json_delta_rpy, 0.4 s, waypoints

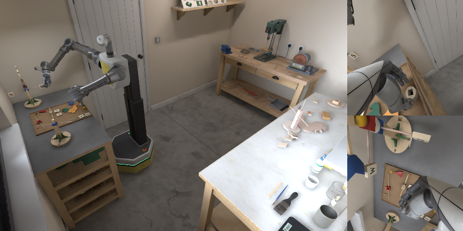R 625 -402 1118, 37 92 -10, 1 -11 -99, 0, tips 18 45 133, 26 56 135, 7 53 135, -11 45 65. L 377 -236 910, -1 0 -100, -6 100 0, 41, tips 14 -22 134, 26 -79 135, 7 -80 135, -11 -43 72. Base. Camera 750 1804 2081, -50 -63 -59, -78 62 0

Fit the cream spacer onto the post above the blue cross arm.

{"right": {"position": {"x": 0.1, "y": 0.2, "z": 0.0}, "rotation": {"roll": -0.1, "pitch": 0.0, "yaw": 0.0}, "thumb": {"thumb_x": 0.0, "thumb_y": 2.0, "thumb_z": -0.2}, "index": {"index_x": -0.8, "index_y": -1.3, "index_z": -0.3}, "middle": {"middle_x": 0.1, "middle_y": 0.1, "middle_z": -0.2}, "ring": {"ring_x": 0.0, "ring_y": 0.0, "ring_z": 0.1}}, "left": {"position": {"x": -0.8, "y": -0.3, "z": -25.1}, "rotation": {"roll": -0.1, "pitch": 0.0, "yaw": 0.0}, "grip": 0.39, "thumb": {"thumb_x": 0.5, "thumb_y": 0.1, "thumb_z": 0.0}, "index": {"index_x": 0.0, "index_y": 0.2, "index_z": -0.2}, "middle": {"middle_x": 0.0, "middle_y": 0.1, "middle_z": 0.0}, "ring": {"ring_x": 0.0, "ring_y": 0.0, "ring_z": 0.3}}, "base": {"forward": 0.0, "left": 0.1, "turn_left": 0.0}}
